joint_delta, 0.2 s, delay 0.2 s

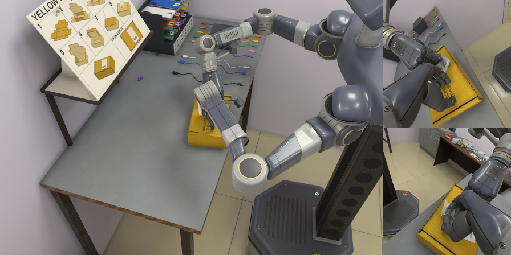R joints 27 85 -88 70 124 -83 -60, 452 -46 86, -24 -5 -97, -26 96 2, 0, tips 18 38 107, 19 49 108, 7 45 63, -10 43 56, -22 41 51. L joints 37 81 -82 91 100 -72 -38, 463 65 86, 1 10 -100, -4 99 10, 35, tips 15 -21 124, 21 -71 124, 4 -72 124, -12 -73 121, -28 -75 109. Torso joints 538. Base. Camera 319 954 1005, 17 -67 -73, -97 -23 -2

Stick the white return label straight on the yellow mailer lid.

R498503502498502498501500t502516490i503486489m500500500r500500499l501499500 L499487485496488504494503t500500500i500497502m500496502r500500500l500500500 B500500500
